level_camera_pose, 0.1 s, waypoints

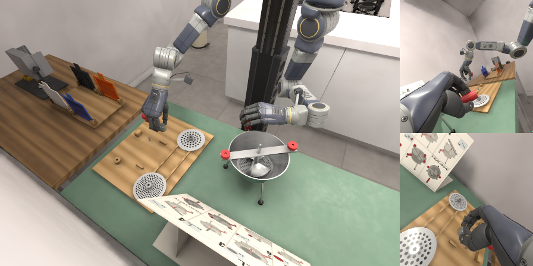R -172 566 529, 0 100 0, -43 0 -90, 16, tips 15 31 124, 23 62 125, 6 62 125, -10 43 56, -22 41 51. L 143 567 554, -70 66 25, 70 70 12, 17, tips 16 -31 124, 21 -64 125, 4 -63 125, -13 -62 122, -28 -61 109. Base. Camera 710, -4 76 65, 100 5 0
R457641382500600500457500410016t500500500i500500500m500500500r500500500l500500500 L536642389430566525570570512017t500500500i500500500m500500500r500500500l500500500 B500500500

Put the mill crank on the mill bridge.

R477631372500600500464500407001t502516495i499492498m500493497r500501500 L536642389429566524570570512003t501489497i501506499m500502499r501503499l500501500 B500501500
